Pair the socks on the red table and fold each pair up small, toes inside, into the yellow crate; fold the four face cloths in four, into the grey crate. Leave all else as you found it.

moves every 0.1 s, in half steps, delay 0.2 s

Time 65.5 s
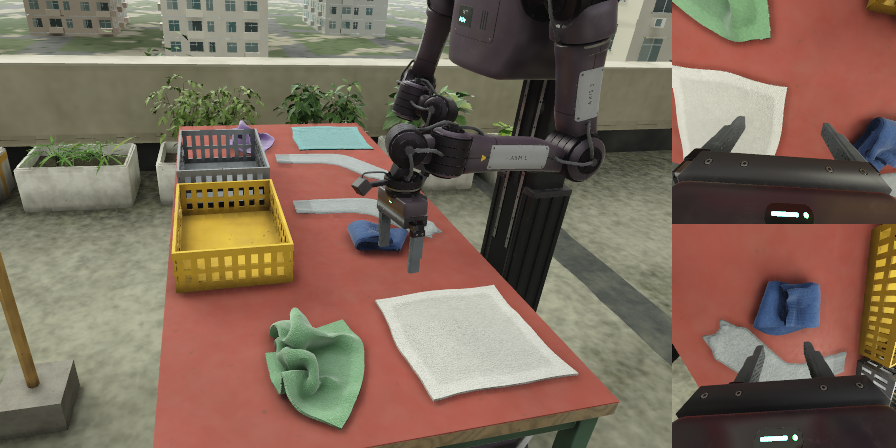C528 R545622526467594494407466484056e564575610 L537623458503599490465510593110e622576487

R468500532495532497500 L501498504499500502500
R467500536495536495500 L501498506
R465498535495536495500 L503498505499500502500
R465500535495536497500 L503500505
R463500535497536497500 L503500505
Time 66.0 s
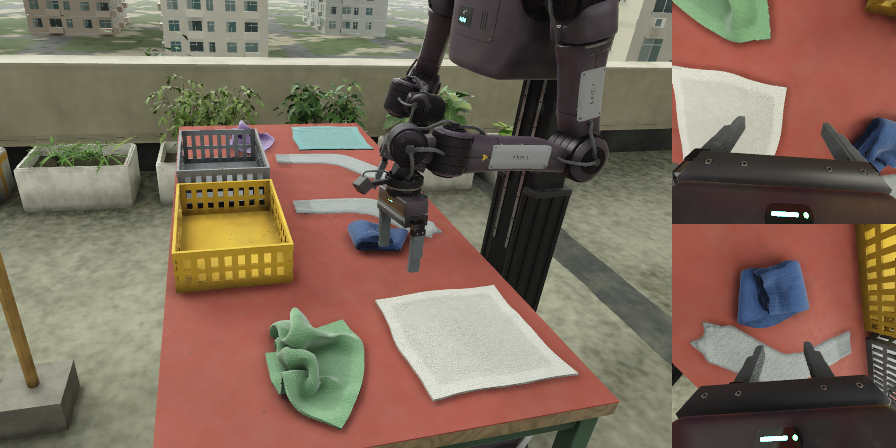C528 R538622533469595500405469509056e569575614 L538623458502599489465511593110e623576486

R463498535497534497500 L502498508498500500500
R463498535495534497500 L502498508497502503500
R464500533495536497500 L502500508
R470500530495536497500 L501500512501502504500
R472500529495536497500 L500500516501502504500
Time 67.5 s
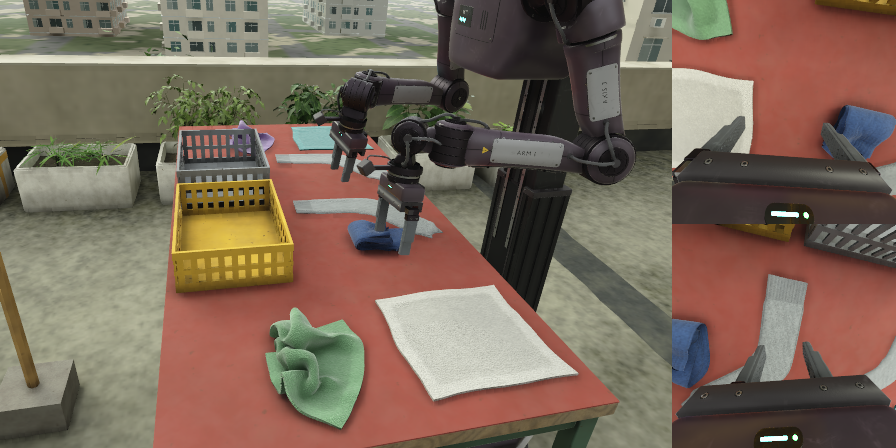C528 R510622558486598511460484590053e585577606 L536625477491599487469510595110e630573475

R476500522496536499500 L496506546499504506500
R477500518496536499500 L497504542499504504500
R480502513495536497500 L498504537501504504500
R484502510496536499500 L497504533501502506500
R485500507496536501500 L498504529501502504500
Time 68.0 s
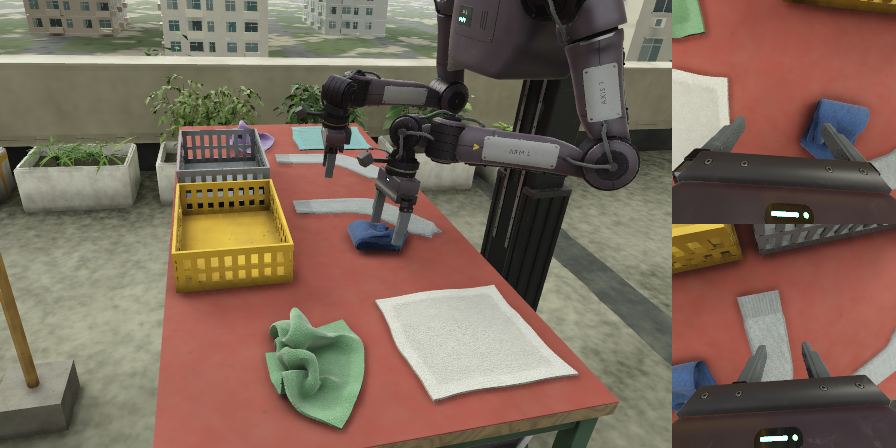C528 R502623564492599512493488599050e583578600 L534626489485598487472508596110e627572465

R487500505498534500500 L500504527501502504500
R489500505496534501500 L500504527503502503500
R489500505496536501500 L499504523502502501500
R488500503496536501497 L501504522502502501500
R488502503496536501500 L501506522
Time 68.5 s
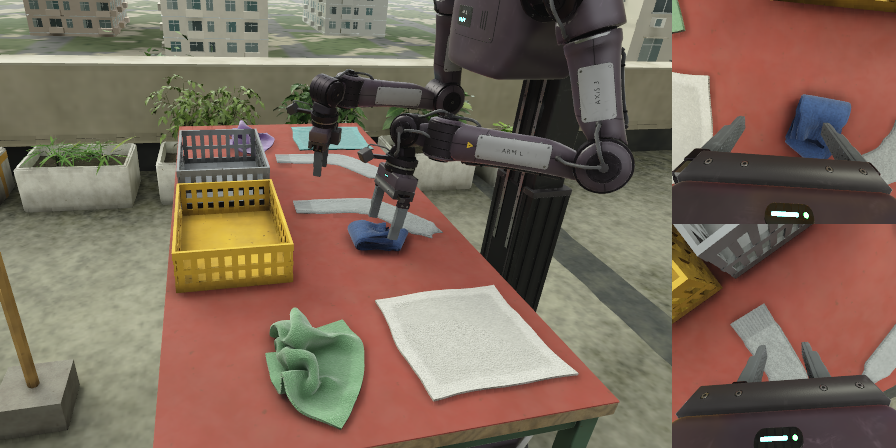C528 R497624566496599510526491596050e580578597 L534628497482598489473506596110e623572460

R488502503496536501500 L501506522500502502500
R490500502496534501500 L501506522501502504500
R490500502496534501500 L499506521503502503500
R490502502496536501500 L501506520503502503500
R492502502496536501500 L501506520
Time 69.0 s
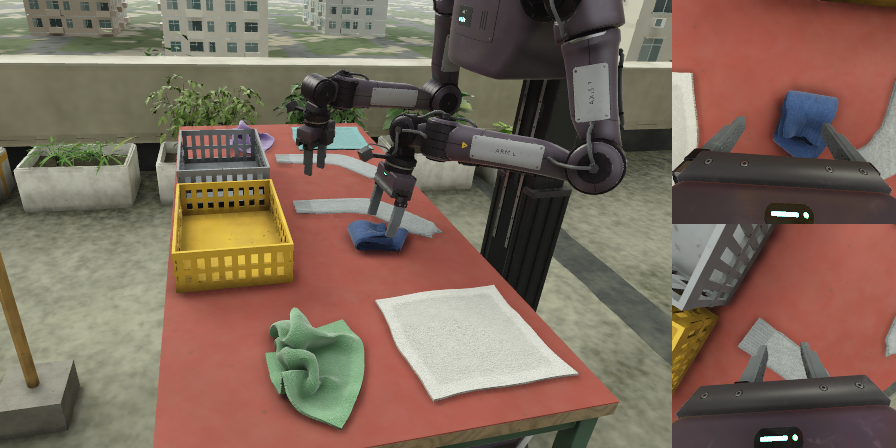C528 R494624567499600507558495582047e578578596 L533629503480597490475505597110e619572458

R492502502496536501500 L500506518500502502500
R492500502496536501500 L500506518502504501500
R492500500496536501500 L500506518503502503500
R494502499497534503500 L502508518
R496502499499534502500 L501508514500502502500
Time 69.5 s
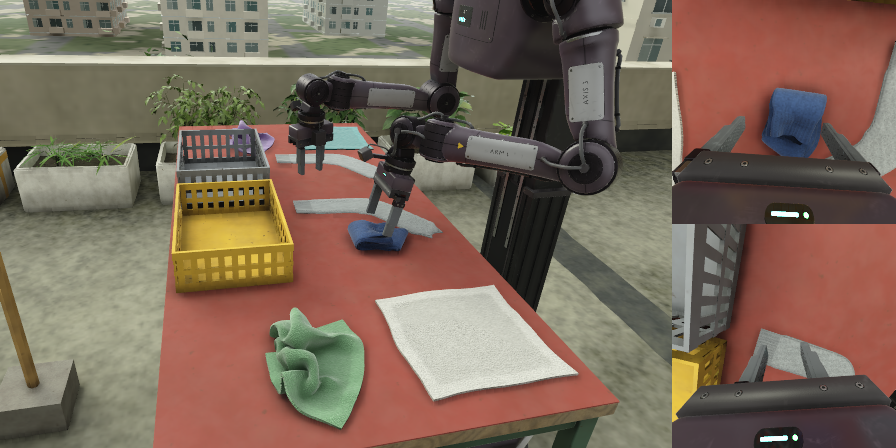C528 R491625567500600503582498557047e576578594 L533631508477597492477502597110e616572457

R496502501498534500497 L501506514
R496502501496528501500 L501504512502502501500
R500500498498520500500 L500504510
R501498498500510500500 L503502505500500502500
hold
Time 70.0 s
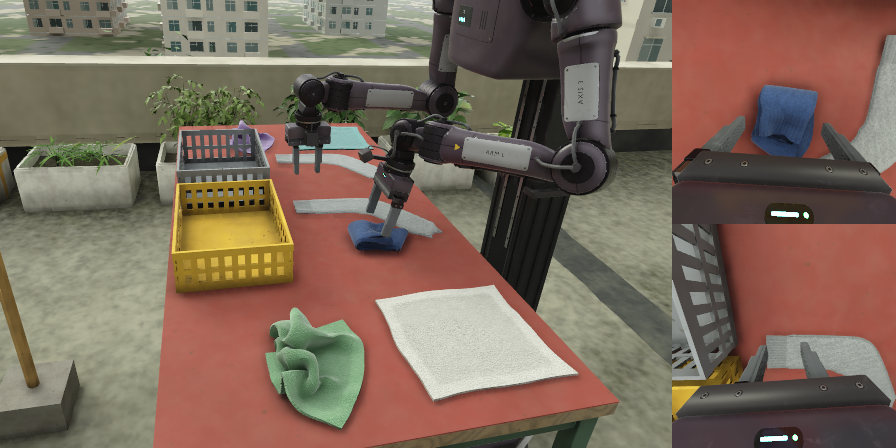C528 R489626567500600500596500528047e575578594 L532633513475597494478501598110e613572456

hold
hold
R502500501
hold
hold
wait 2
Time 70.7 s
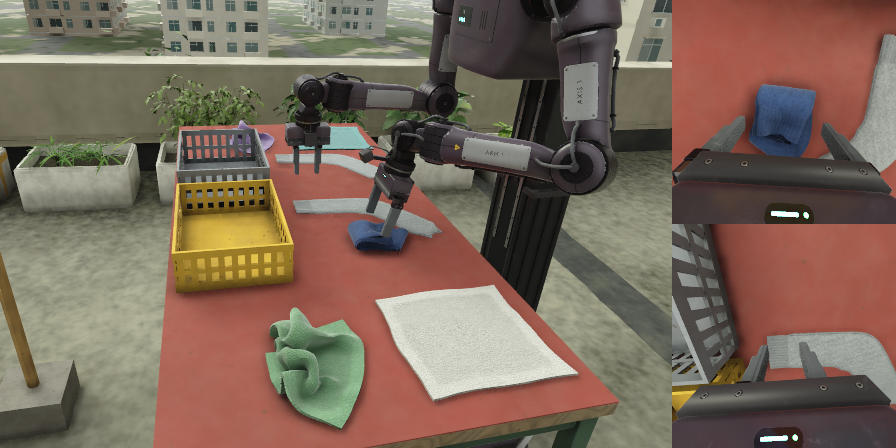C528 R489626567500600500597500524044e575578594 L533634513475597494478500598110e613572456

hold
L501500498
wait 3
L500504500
L496512499
L491520498500502500500
L491524496
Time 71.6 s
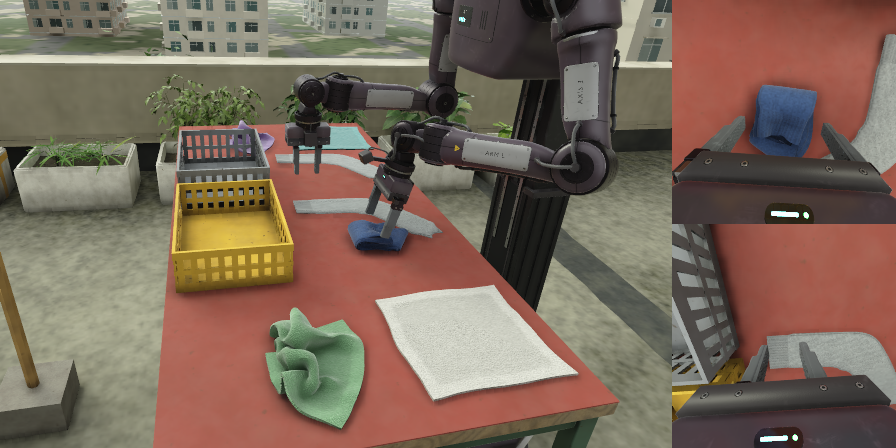C528 R489626567500600500597500524044e575578594 L532635513475597494478500598110e613572456

L493528497
L496528499
L498522500
L500516500
hold
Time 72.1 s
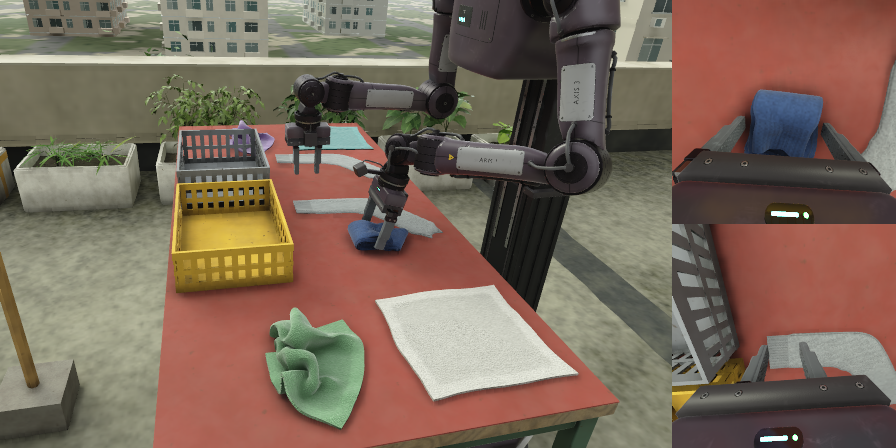C528 R489626567500600500597500524044e575578594 L530642512475597494479500598110e611572457

hold
hold
L502500500
L502502500
L500502500
L500502500
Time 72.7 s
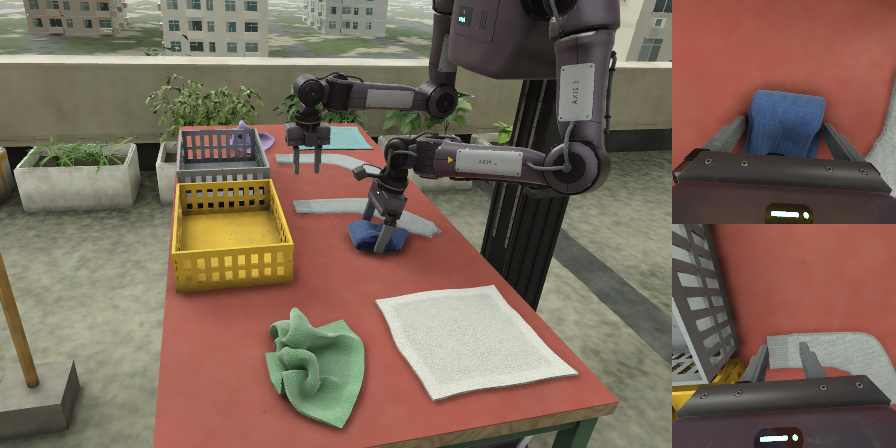C528 R489626567500600500597500524044e575578594 L530644512475597494479500598110e610573457

L500504500
hold
L502502501500500500488
hold
hold
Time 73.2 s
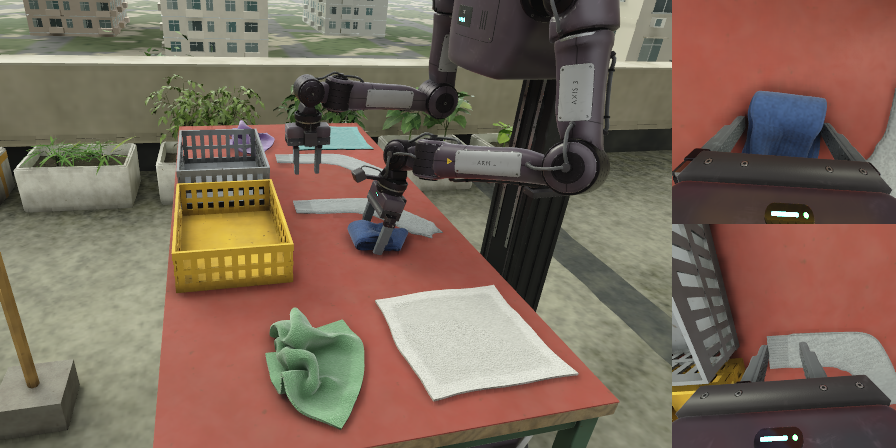C528 R489626567500600500597500524044e575578594 L529645512475597494479500598110e610573457

hold
hold
L501502498
hold
hold
L500502500
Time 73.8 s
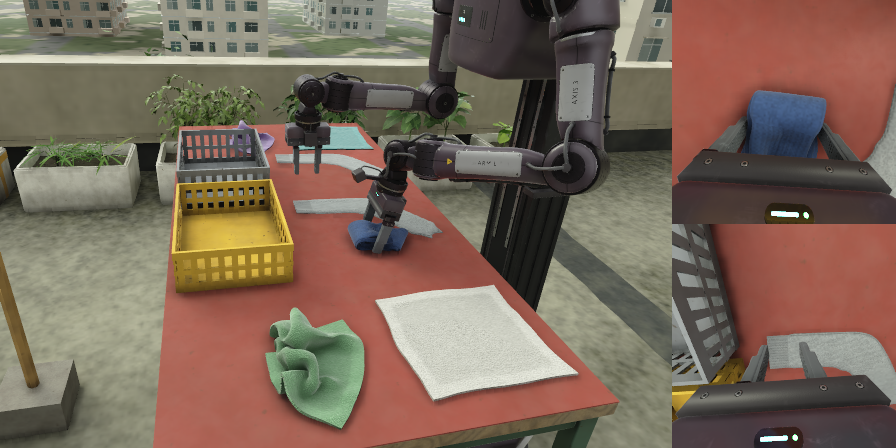C528 R489626567500600500597500524044e575578594 L529645512475597495479500598098e610573457

hold
L501504498500500500490
L501502498500500500490
L501502498498500500490
hold
L501502498498500500490
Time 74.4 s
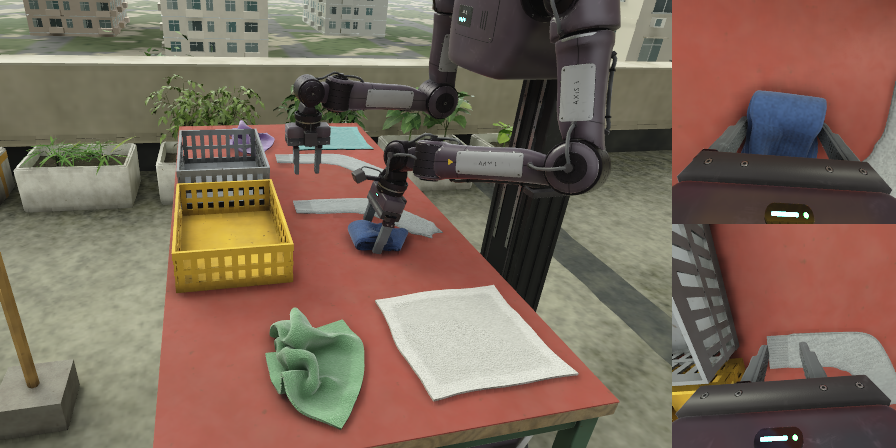C528 R489626567500600500597500524044e575578594 L529645512475597496479499598098e611573458

hold
R502498500
L501504498
L501504498498498499490
L501502498498498499490
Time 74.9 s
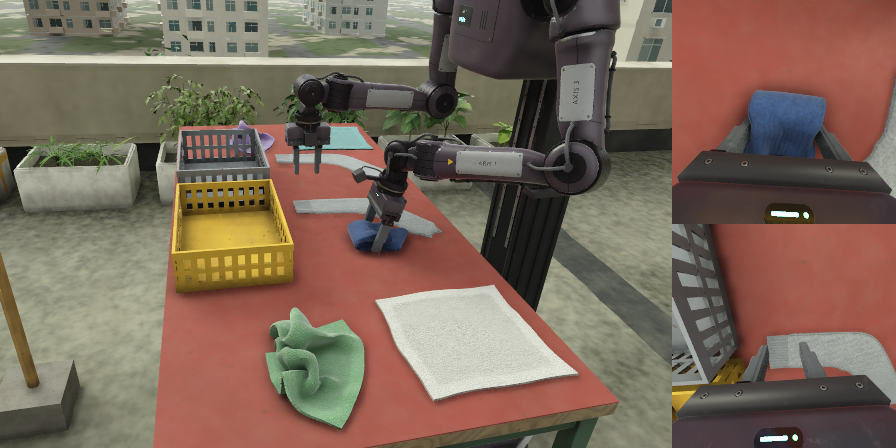C528 R489626567500600500597500524044e575578594 L529645512474596496479499598086e611573457

L501504498498500499496
hold
hold
L501502496
L501502496498500500490
hold
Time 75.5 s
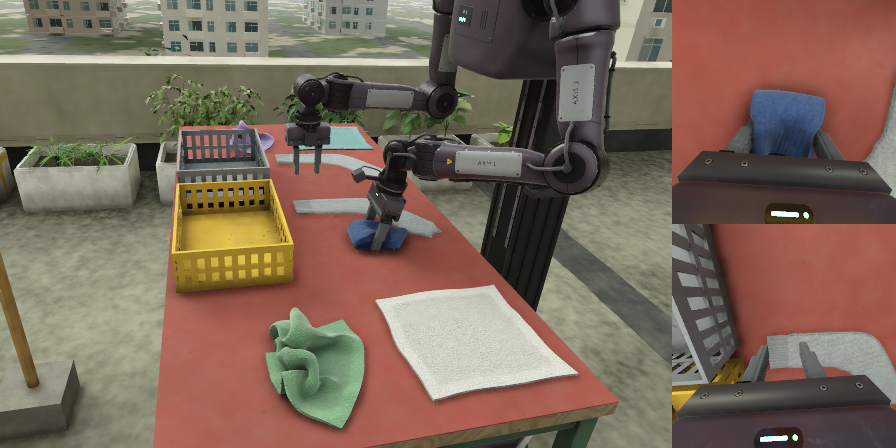C528 R489626567500600500597500524044e575578594 L529645512475597495479499598072e611573458

L501504498498500500497
hold
L503502497498500500490
hold
L501504498498500499497
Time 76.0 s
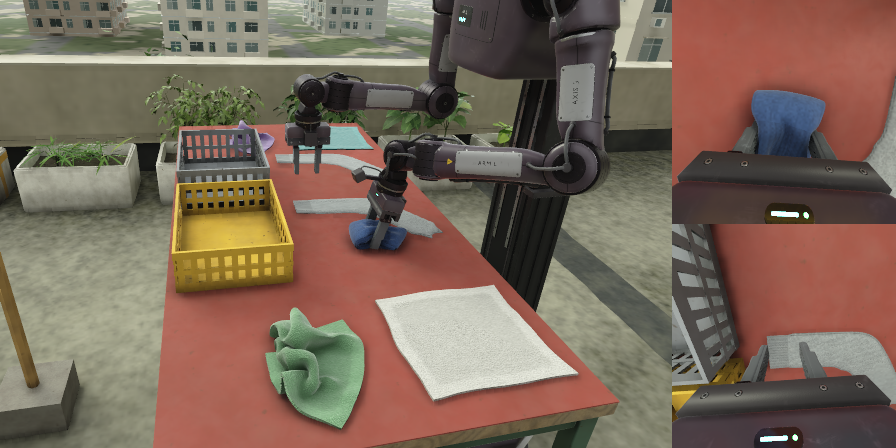C528 R489626567500600500597500524044e575578594 L529645512474597495479499598060e611573457

L501502498
L501502498498500500490
hold
L501504498500500500497
hold
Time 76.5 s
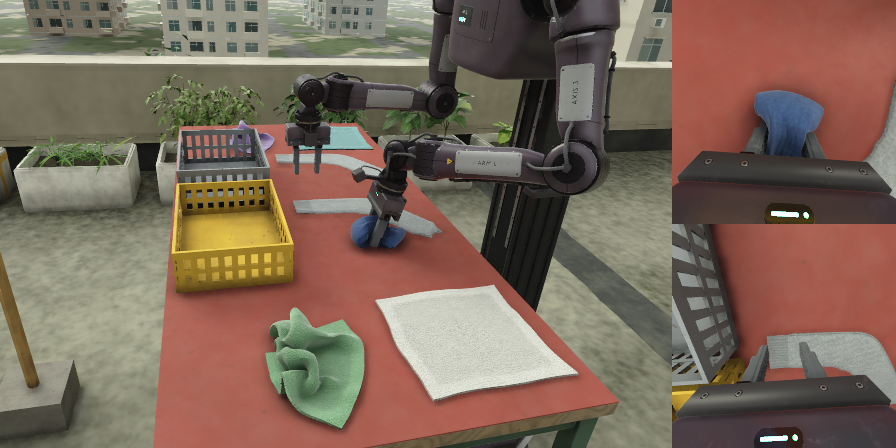C528 R489626567500600500597500524044e575578594 L529645512474597495479500598038e610573457

L503502497498500500490
hold
L501502498500500498497
hold
L502502500500500500490
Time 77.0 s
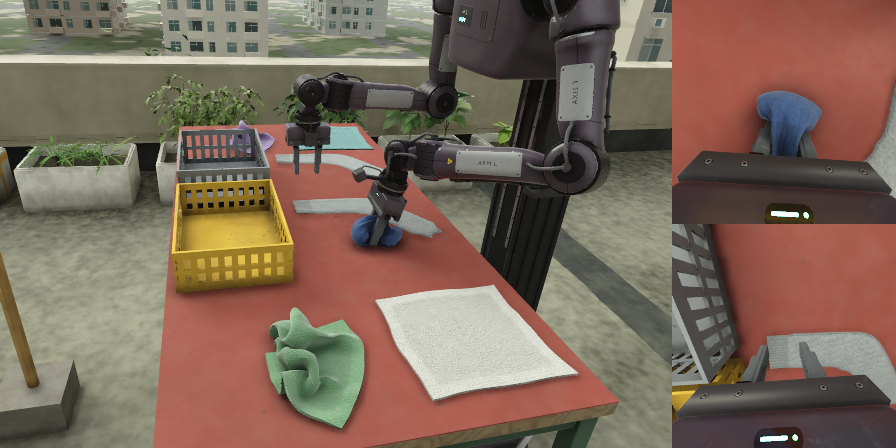C528 R489626567500600500597500524044e575578594 L529645512474596495479500598027e610573457

L502502500498500500490
L501502498498498500491
L501504498500498500491
L501502498500500500492
L501502498498500500492
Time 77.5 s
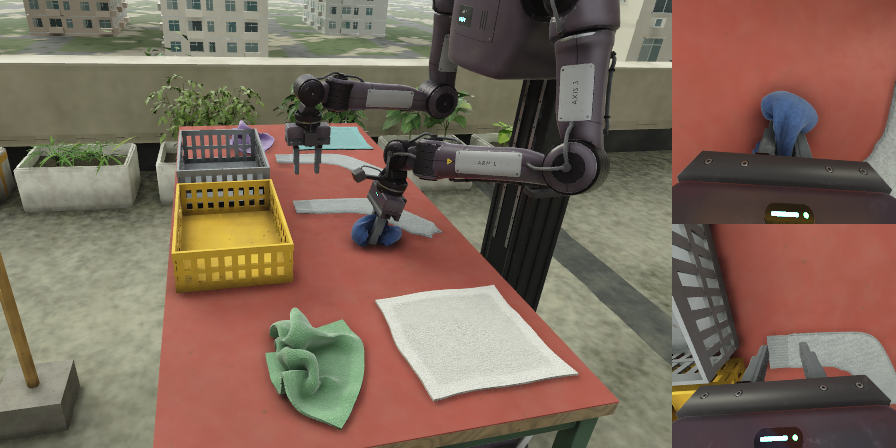C528 R489626567500600500597500524044e575578594 L529645512475597495479500598017e610573457

L501502498498500500492
hold
hold
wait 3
L502484500
L502464500
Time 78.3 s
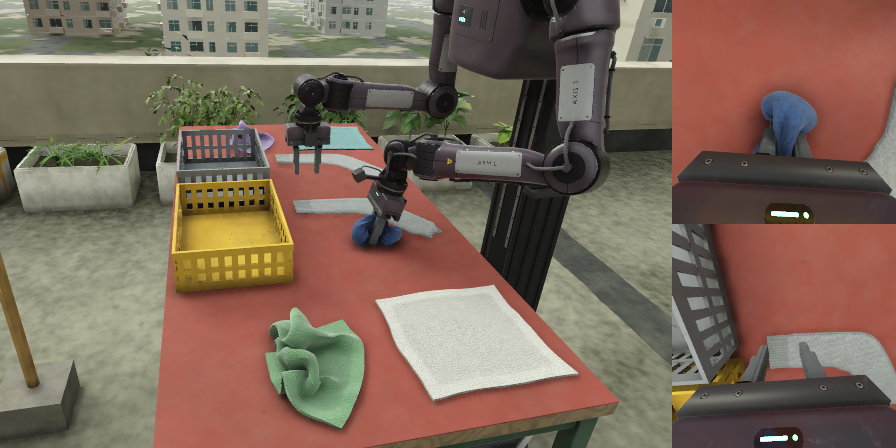C528 R489626567500600500597500524044e575578594 L529645512475597495479500598016e610573457

L503440497
L501422494500498500500
L491416490498496500500
L478420485495494503500
L466426477495494505500
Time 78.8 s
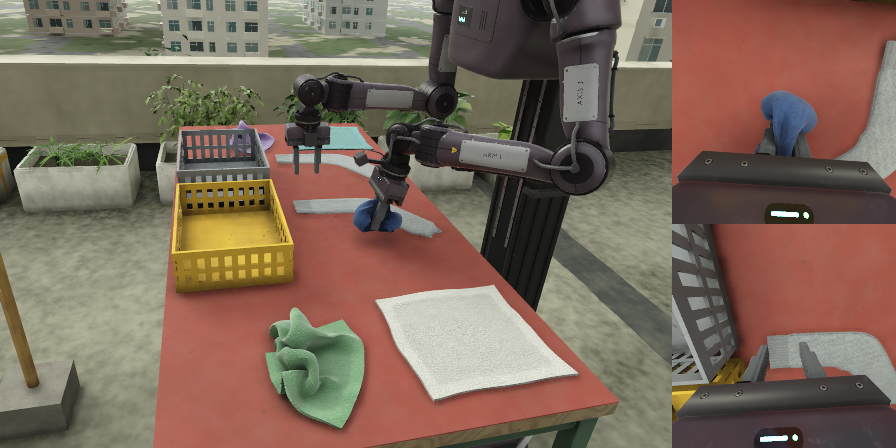C528 R489626567500600500597500524044e575578594 L530633511475597495478500598016e614573458

L454432472497494505500
L450444469497494503500
L443452466497494503500
L434462464499494502500
L430472463500494502500
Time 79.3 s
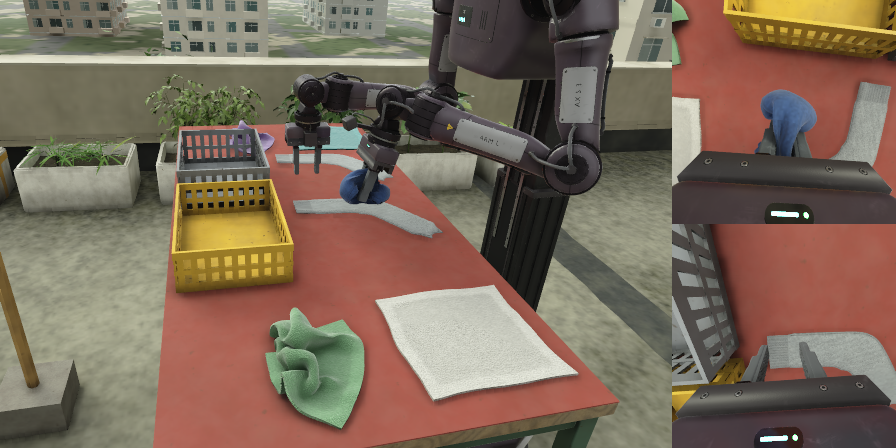C528 R489626567500600500597500524044e575578594 L521615506472596491474501597016e611575464

L430480465500494502500
L428482465500494502500
L426486466
L425490468500496502500
L423496470500494500500
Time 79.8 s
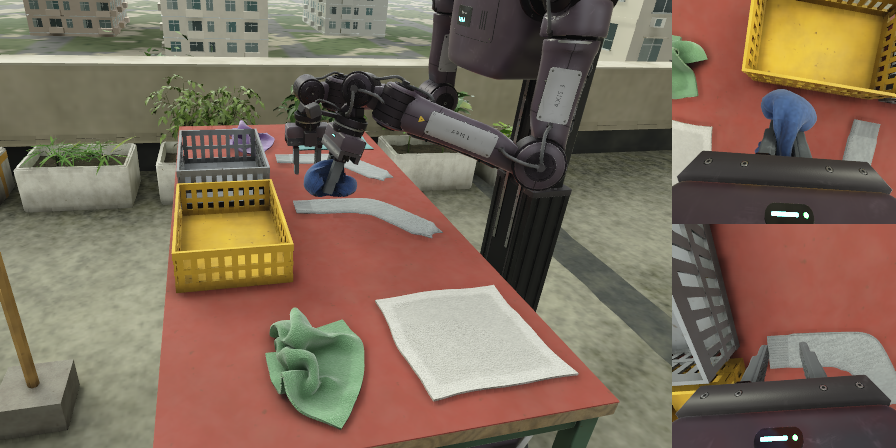C528 R489626567500600500597500524044e575578594 L499606495472595490468501595016e599577474

L423498470502492500500
L424500472502494500500
L424502472502494500500
L422504473502494500500
L427506476502494500500
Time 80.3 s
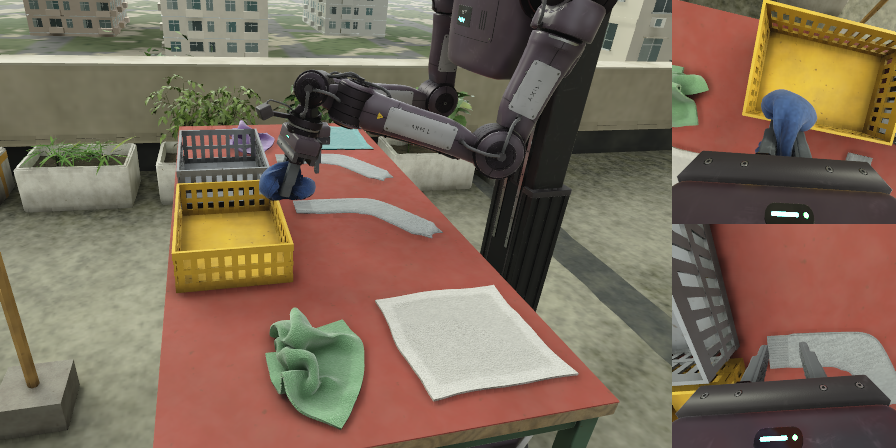C528 R489626567500600500597500524044e575578594 L480605487473596490465500594016e580573478

L442506480
L460504487500496502500
L482500492
L498498499500498500500
hold
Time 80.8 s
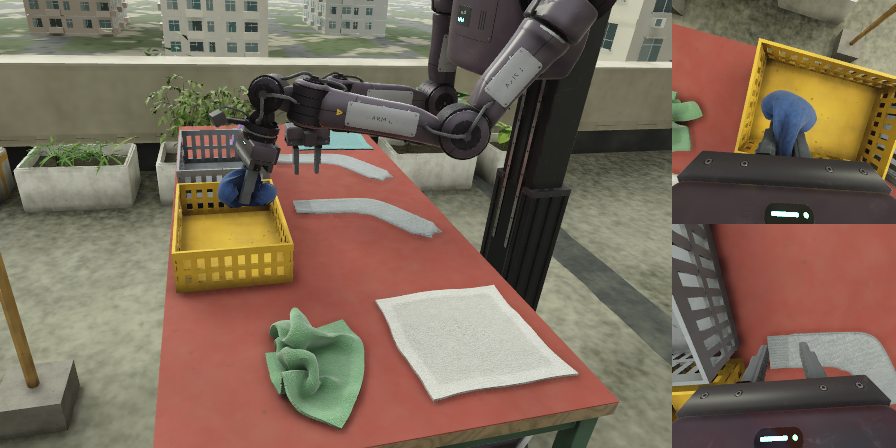C528 R489626567500600500597500524044e576578594 L460607481474596490461499592016e563565479

L502498500
L502500500
R502510500e496510491 L502508500e495506497
R502526500e498528490 L502524500e495524497
R502538500e495540495 L503538497e496538499
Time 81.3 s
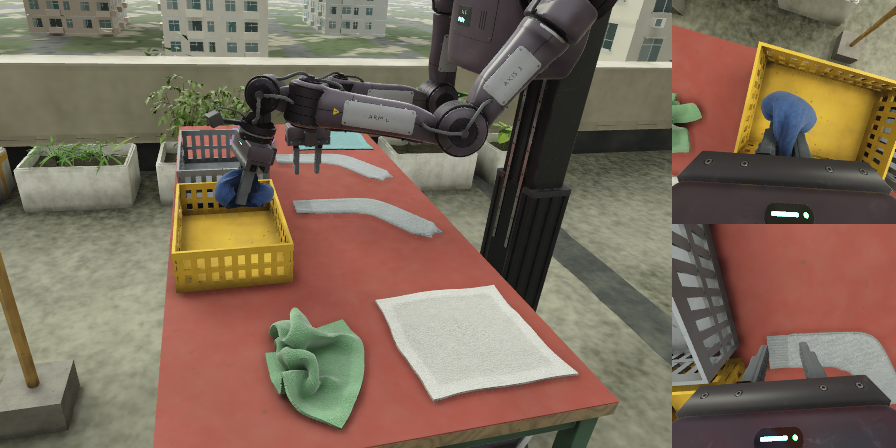C528 R489626567500600500597500524044e576578594 L458608481475596490460499592016e562564479

R500542500e496542499 L502544500e496540499
R502540500e496540499 L502540501e496538499
R502532500e496538499 L502530500e496534501
R502514500e496522499 L504514499e496518501
Re496506499
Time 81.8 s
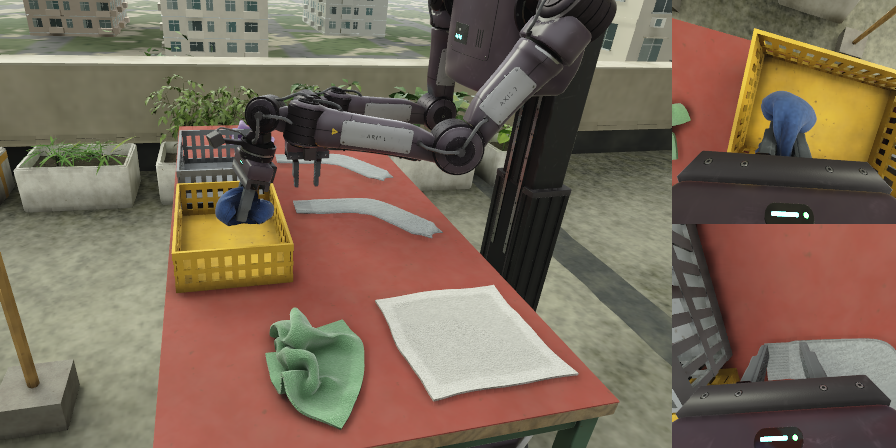C528 R489636567500600500597500524044e576588593 L458618481474596490461499592016e562574479

hold
hold
hold
R502500501
L500498498500496500500
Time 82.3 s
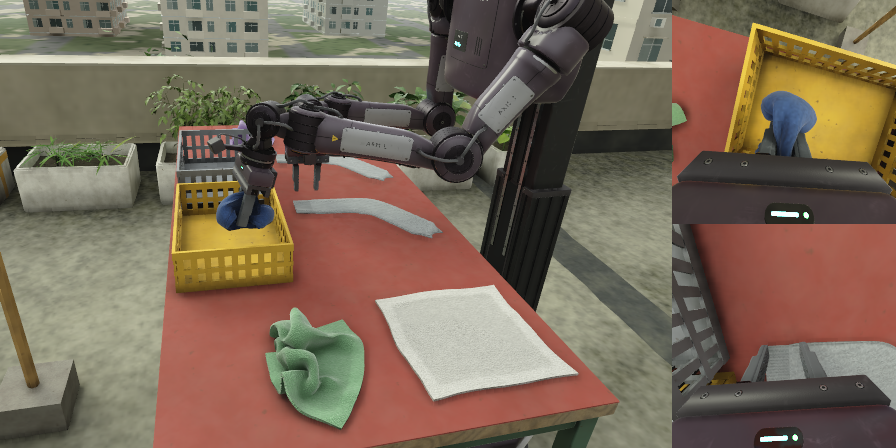C528 R489638567500600500597500524044e576591593 L458620481474596490460499592016e562577479

L495500497500490500500
L491504496500484498500
L488514493499476496500
L486522493499474496500
L491532496500480498500
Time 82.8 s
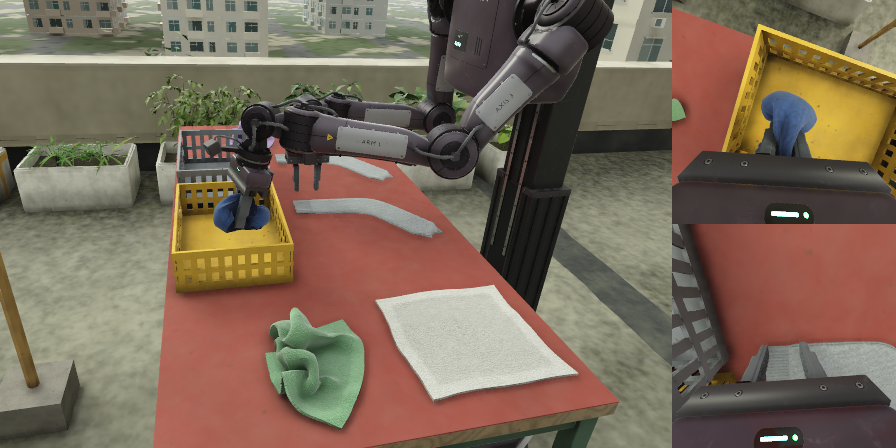C528 R489638567500600500597500524044e576591593 L457621480477597488453500588016e560575479

L497540497500486498500
L501544498
L502546500
L502548500
L502544500
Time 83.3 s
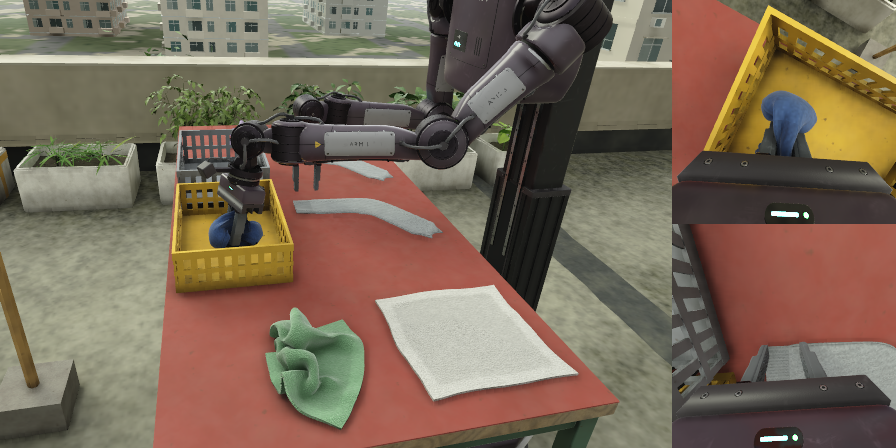C528 R489638567500600500597500524044e576591593 L454632479481597485441501581016e555571480

L502534500
L504522499
L504510499
hold
hold
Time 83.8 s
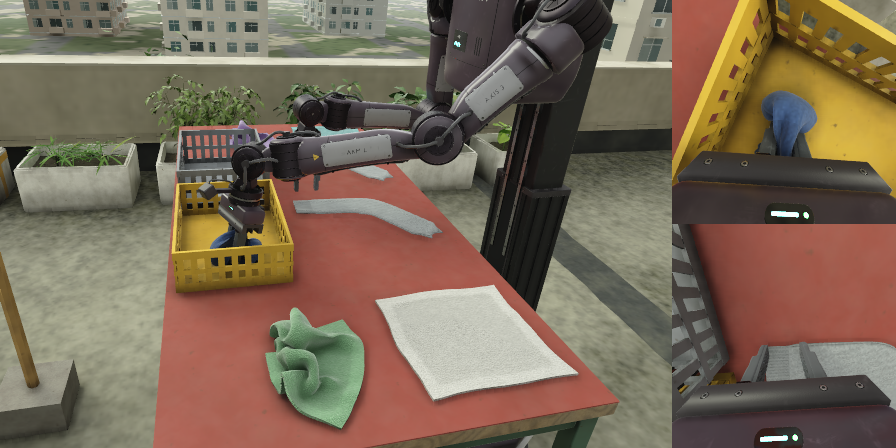C528 R489638567500600500597500524044e576591593 L454642479481597485441501581016e554570481

L504500499502500500518
L504498501502500500537
hold
L502498501500500500540
L502496501500500500540
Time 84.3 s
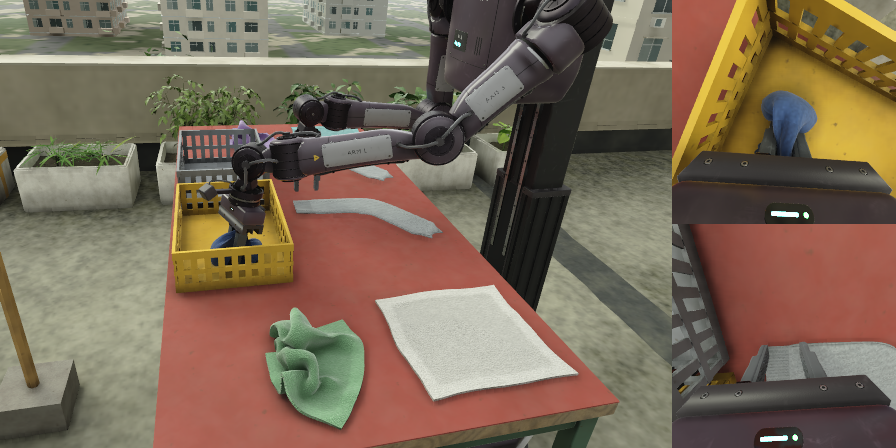C528 R489638567500600500597500524044e576591593 L454642479481597486442500581016e554570481

L500494502500500500540
L502494500
L502490500
L504482499
L504470501
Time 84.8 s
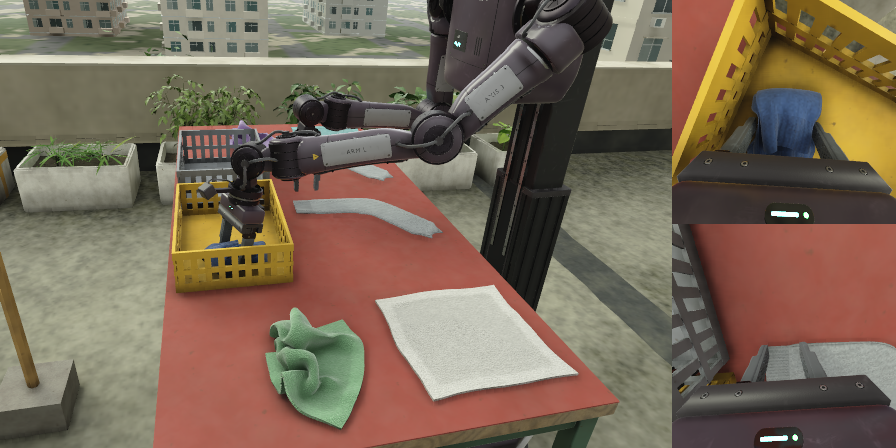C528 R489638567500600500597500524044e576591593 L454641479481597486442501582079e553569481

L506454501
L509442502
L511438504501498498500
L516440507505496495500
L522440507505496495500
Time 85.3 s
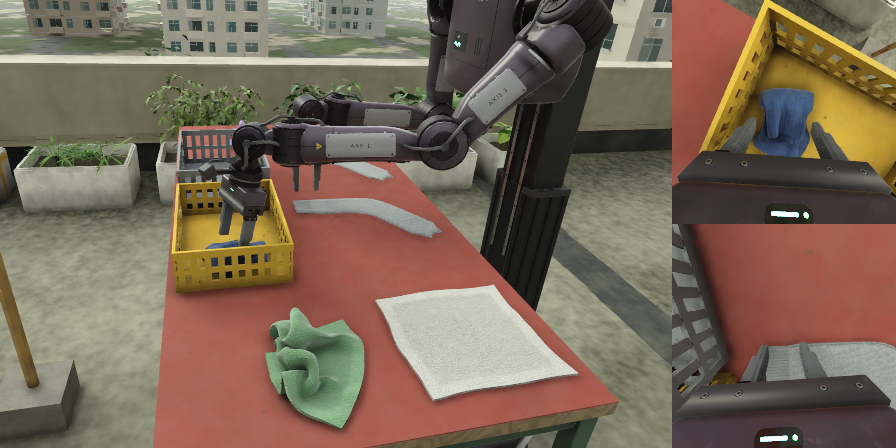C528 R489638567500600500597500524044e576591593 L455632480481597486442501582079e556572480

L527444508504496493500
L524456507
L518468506501498498500
L511484502
hold
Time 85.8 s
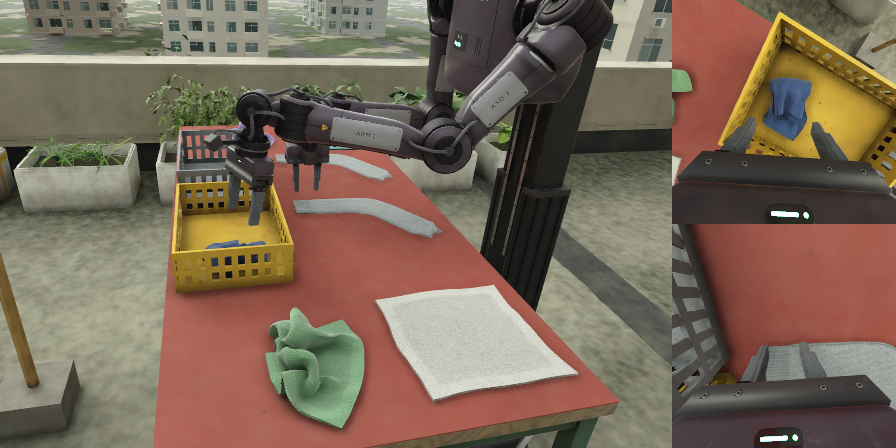C528 R489638567500600500597500524044e576591593 L460617482486598489440500580079e558573481

hold
hold
L515496505494498499494
L531494511489496498487
R503498497498502500500 L558496521490496500500
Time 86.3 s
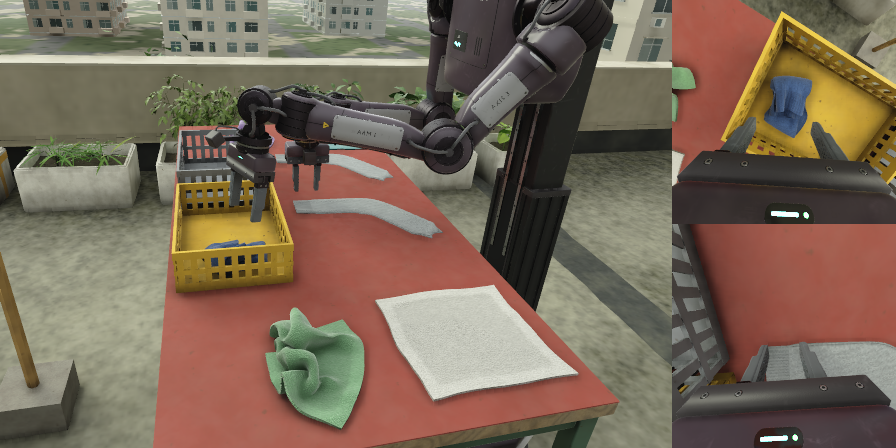C528 R489638567500600500597500524044e576591593 L461615482487598488439501579079e558574481

R504500493 L580500529492494502483
R506500488500502500500 L590502535
R505500487 L588500535500496500486
R503500487 L588502533500496500500
R503500487500502500500 L588504533500496500497
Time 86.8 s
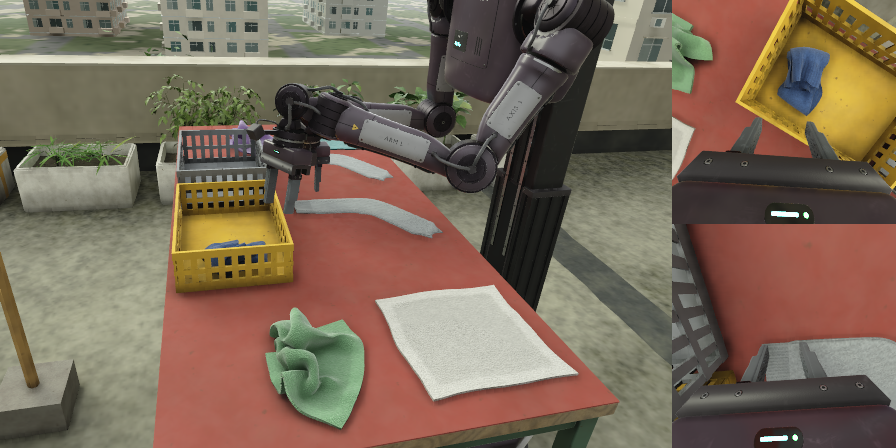C528 R489639565500600500597500523044e576591592 L480614489487597481436506576058e570581477

R503498487 L588504535
R503498487 L589504537500498498497
R503500487 L587508539503498497500e556512495
R503500487 L585512540507498496500e560512503
R503500487 L586518542507498496500
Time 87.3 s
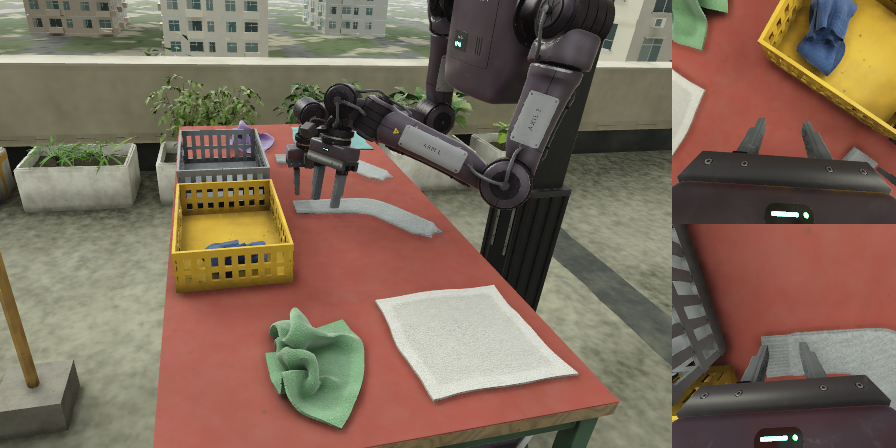C528 R490639562500600500598500522044e575591592 L504615499487597481433506574052e587587472

R501500487 L584520542507498494496
R501500485 L582522543507498494500
R501500485 L582524543507498496500
R501500487 L582526545507498496500
R501498487 L582526545507500496496
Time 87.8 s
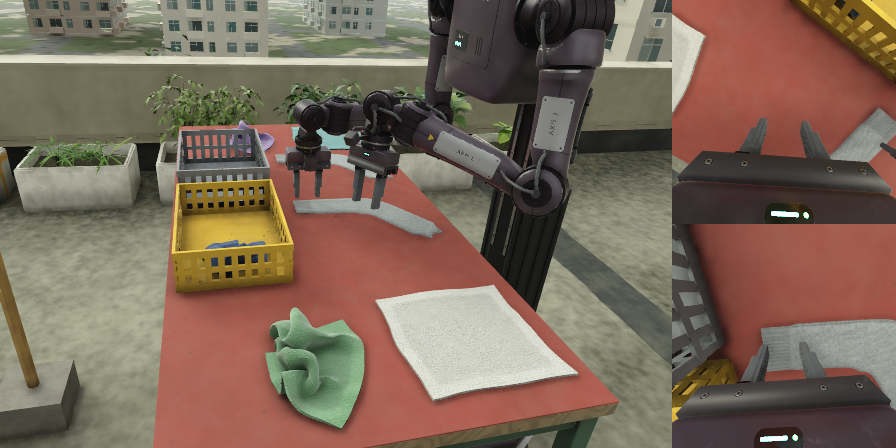C528 R490639558500600500598500522044e574591592 L527621511491599487432503573048e603589470

R502500489 L580526543507500496500
R502500489 L580528543507498494500
R502500491 L580530545509498494500
R501502496 L580534545509498494500
R502506500 L573538543508500492500
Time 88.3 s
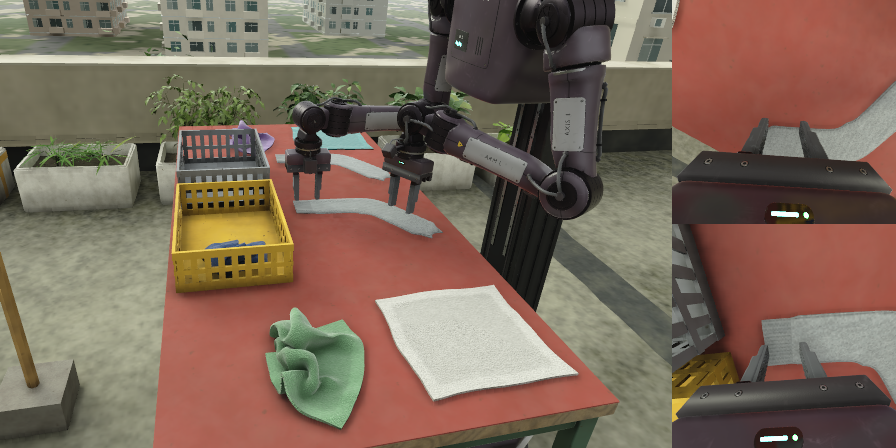C528 R490639555500600500598500522044e573591592 L547628522495600493432501573044e615587465

R502510500 L564544537506500492497
R502514501 L540546522505500497500
R500516502 L514542507
R500510500 L502524501
L500508500
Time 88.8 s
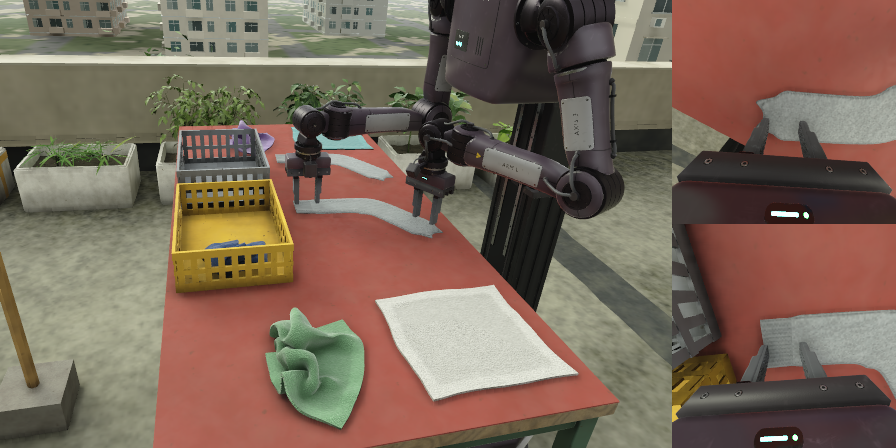C528 R490642555500600500598500522044e572591591 L565640532500600500431500573041e622585463

L500500500500500500500
hold
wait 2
R502500501
R502504501 L502502500
R502506500
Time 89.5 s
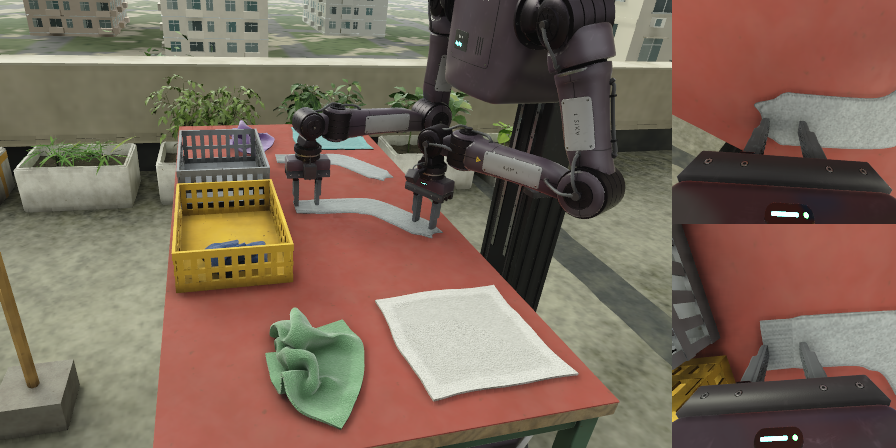C528 R490643554500600500598500522044e572591591 L564643532501600500431500572041e623585463

R502506500 L502502501
R502506500
R502506500 L500502500
R502506500500500500497
R502506501 L502502500
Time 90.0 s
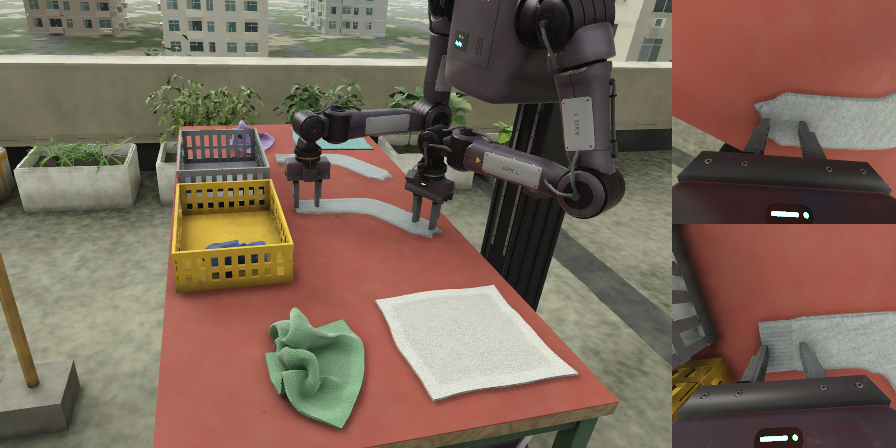C528 R490645554500600500598500522044e572591592 L564643532500600500431500573041e623585463

R502508501500500500490 L502502500500500500495
R502506500
L500502500
hold
R504506501500500500494 L500502502500500500494
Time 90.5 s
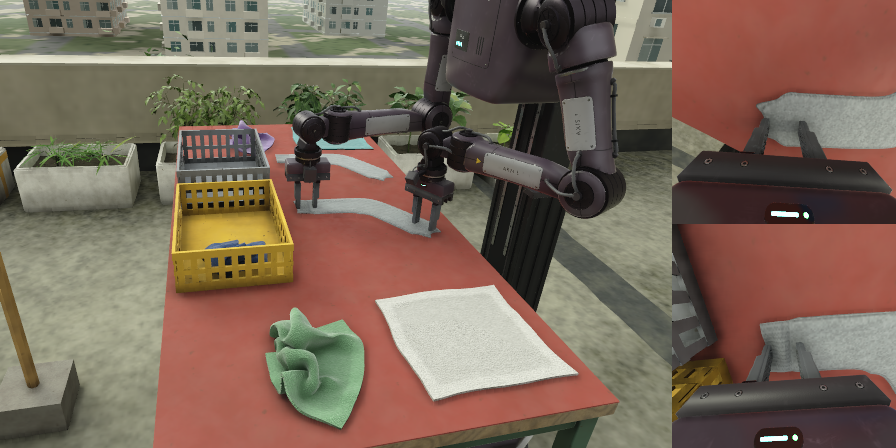C528 R490645554500600500598500522034e572591592 L565644532500600500431500572040e623585464

R507506503 L499500504
R509506502500500498494 L499500504500500500494
R511506504 L499500504
R511506504500500500494 L497498505500500500494
R511506504 L497498505
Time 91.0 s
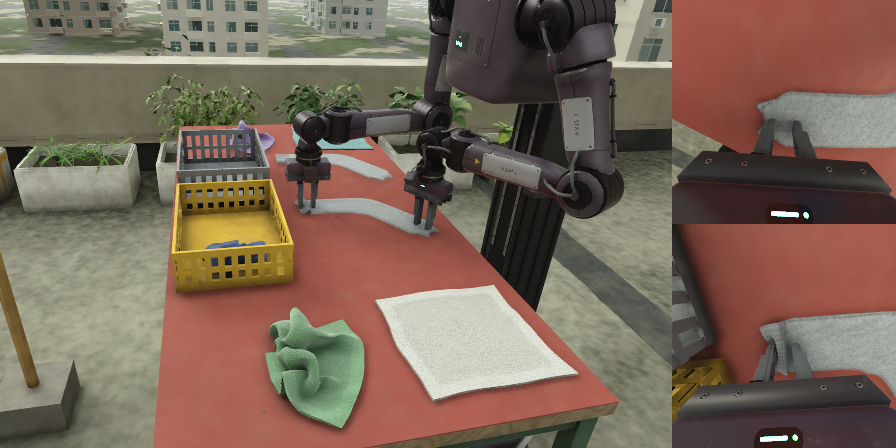C528 R490645554500600500598500521022e573591592 L564644532501600501431500572024e623586464

R511508502500500498494 L497500505500500500494
R511508502 L497500505
R511506502501500498496 L497500505500500500496
R511506504 L499502502
R511506504 L499502502498500500494
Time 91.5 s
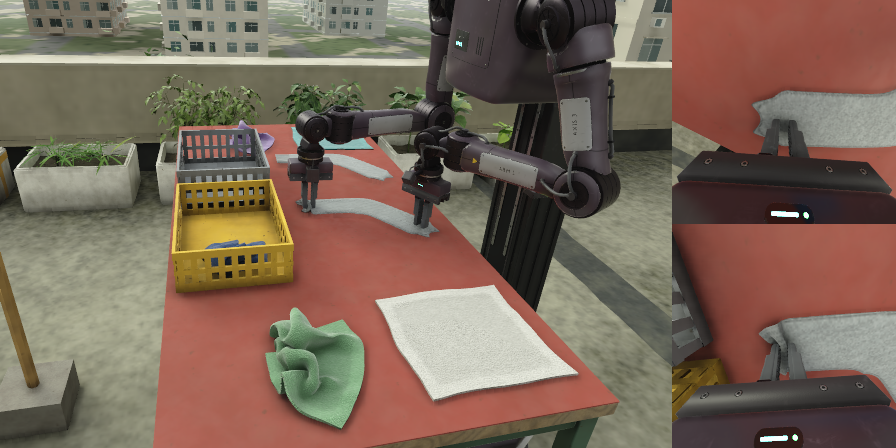C528 R491645555499600499598501521011e574591592 L563644534501600501431500572012e622586466

R511506504 L497502505
R511506504 L497500505
R511508504 L497500505
R511508502 L499502504
hold
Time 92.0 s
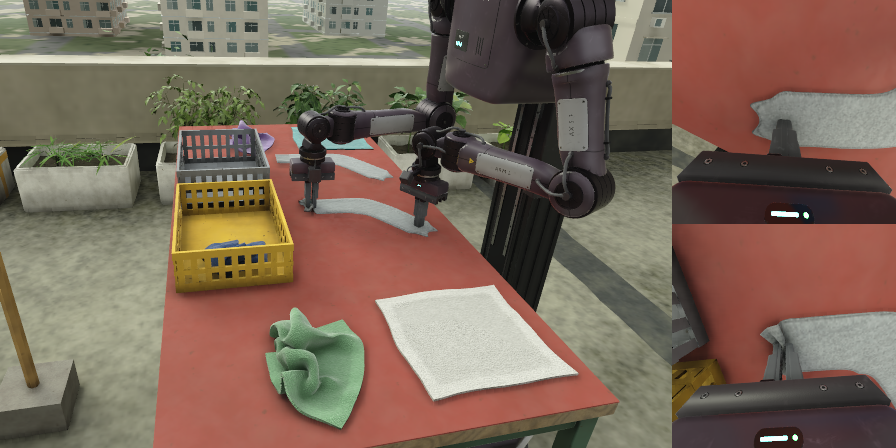C528 R493645555500600499598500521005e575591593 L562645534501600500431501572000e620587466

L502502501
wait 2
R507506503 L500500500
R509496502 L500492500
R508484500 L498480500
R506468499500498500495 L499464502502500501500
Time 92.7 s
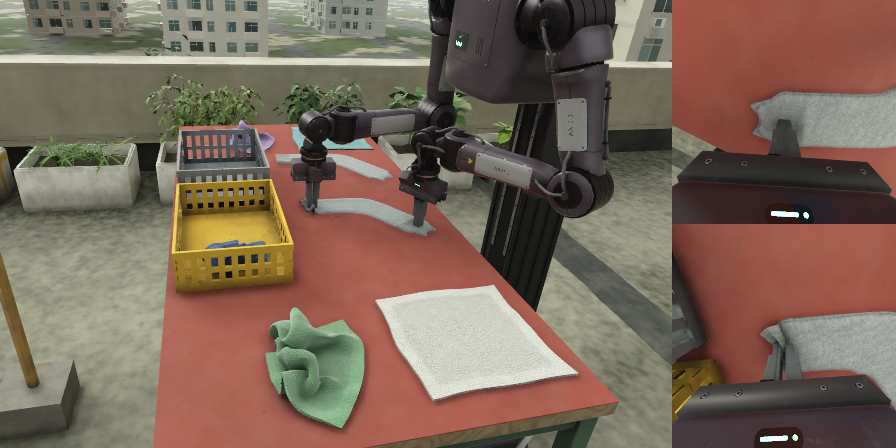C528 R493645555500600500598500521005e576591593 L561645535501600500431501572000e620587467

R506456501 L499454504
R506452509 L502454508
R505454513 L503456514
R503464514 L503464514
R503474514 L503474512
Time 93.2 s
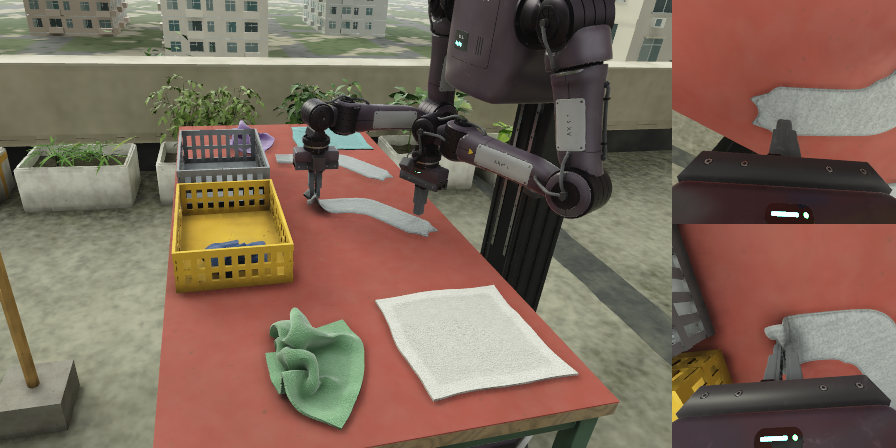C528 R495636556500600500598500522004e577591594 L561636536500600501431499573000e619587467

R502486508 L504488507
hold
L502500500
hold
hold
